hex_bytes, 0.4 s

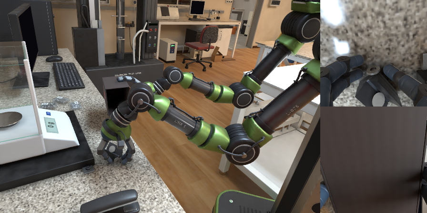R -130 404 854, -96 2 -28, -6 -99 13, 105, tips 0 -61 146, 12 61 147, -12 61 147. L -102 506 570, 0 100 0, -97 0 -24, 29, tips 0 23 145, 12 -22 146, -12 -23 146. Camera 1355, 4 47 88, 100 -8 0

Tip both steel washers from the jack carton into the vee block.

80080080080080080048B800800800800800800800800800800800800800800800E048007BD80080083F800800840800
